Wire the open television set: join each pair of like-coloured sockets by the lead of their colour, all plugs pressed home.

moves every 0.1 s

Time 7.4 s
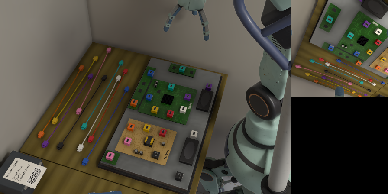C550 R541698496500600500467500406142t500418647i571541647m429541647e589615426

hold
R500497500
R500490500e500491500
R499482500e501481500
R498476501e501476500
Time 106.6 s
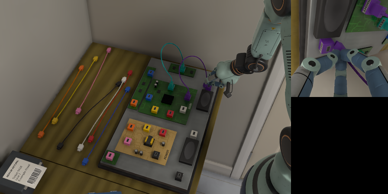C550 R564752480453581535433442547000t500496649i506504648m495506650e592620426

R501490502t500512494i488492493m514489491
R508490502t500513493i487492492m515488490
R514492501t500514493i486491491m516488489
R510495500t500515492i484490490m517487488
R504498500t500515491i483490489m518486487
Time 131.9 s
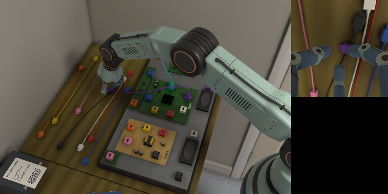C550 R466763482484597520564526427031t500477646i520512646m479511646e536662421

hold
hold
R503493500506498500500
R506486499512496501500
R509484498517493504500
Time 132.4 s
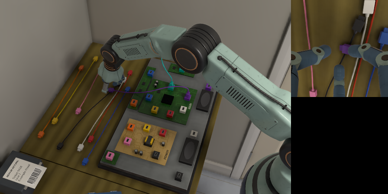C550 R467760483482594528566532432031t500477646i520512646m479511646e537656419

R512488498518489506500
R512489497514486509500
R513491497510485512500
R513496498505485515500
R511502498500484517500
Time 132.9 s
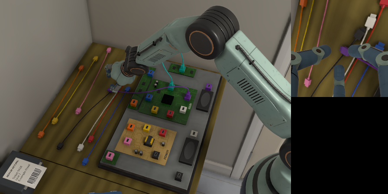C550 R473754482456580541569559459031t500477646i520512646m479511646e545640417

R506508499495484517500
R501514498492484515500
R498521500493488510500
R497523501495493505500
R497515501
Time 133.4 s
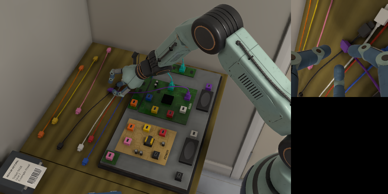C550 R473762482432571520564570468031t500477646i520512646m479511646e549648427

hold
hold
hold
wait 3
R499500501
hold
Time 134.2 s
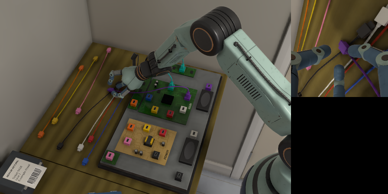C550 R472763482432570520563570468031t500477646i520512646m479511646e549650428

hold
hold
R501505502500499499500t500505500i496497500m504498500
R502509504500499498500
R501510503500499499500m504498500
R500508501t500505500i496497500m504498500
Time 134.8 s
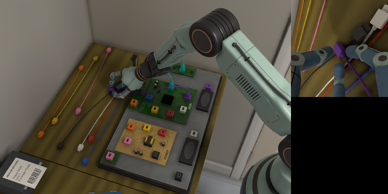C550 R473766483433572519565569469024t500481646i517510647m482510646e548652429

R500507500i496498500m504498500
R500505500t500505500i496498500m504498500
R500504500t500505500i495498500m504498500
R500503500t500505500i496498500m504498500
R500503500t500505500i496499500m504498500
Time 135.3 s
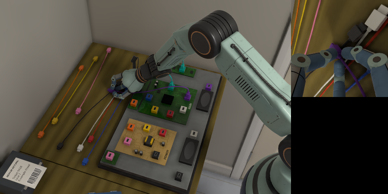C550 R473769483433571519565570469009t500489647i511505646m488507647e548654430

Rt500505500i495499500m504498500
R499502500t500499500i495499500m505498500
R499503500i497500500m506498500
R499502500t500502499i497500499m503499498
Rt500508497i492497495m509497495
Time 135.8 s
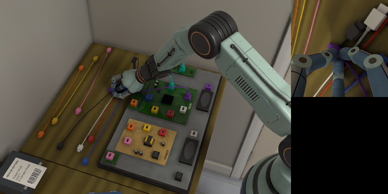C550 R473769483433571519565570469005t500489647i509503647m490503648e548655430

R499498501
R500495500
R500492500
R500489500
R500485500t500503501i498499501m503498501
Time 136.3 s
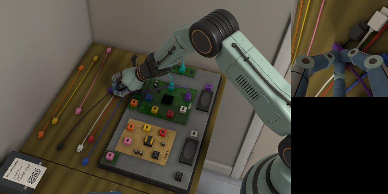C550 R473766483433571519565570469000t500493646i506504645m493504646e549652429

R500484500
R500490500t500505500i497498501m504498500
Rt500507499i494497499m507496499
Ri493496499
R500500500t500502498i496497498m504497498
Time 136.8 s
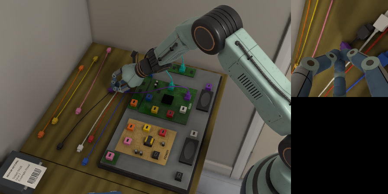C550 R473761483433571519565570469000t500494649i507505649m493505650e549649428

hold
hold
Ri497498498
Rt500505498i495497497m505497497
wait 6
R500500499
hold
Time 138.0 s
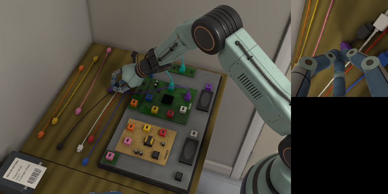C550 R473761483433571519565570469000t500493648i507504648m493504649e549649428

hold
Rt500504498i496498498m505498497
hold
Ri495498497
Ri495497497m505497497
Rt500504498m506497497
hold
Rt500504497
hold
Ri494497497
Rt500506497i493496496m507496496
R502492500t500502498i496498497m504498497
R504481500499500499500t500493499i505503498m496503498
R504486500t500485499i513508499m488507499
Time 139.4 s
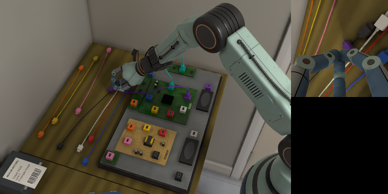C550 R473758483433572519565569469001t500491647i507504647m493504647e551646427

R501503501500501500500t500484500i514509500m487508500
R498516502m489506500
R496520502i505503500
R497515501t500499500
R499506500i500499500
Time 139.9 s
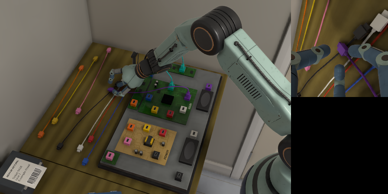C550 R473764483433572519565569468032t500476647i520512646m480512646e549650429

Rt500501500
hold
Rt500502500i498499500m502499500
R500503500t500505500i495497500m504498500
R500507500501500501500t500505500
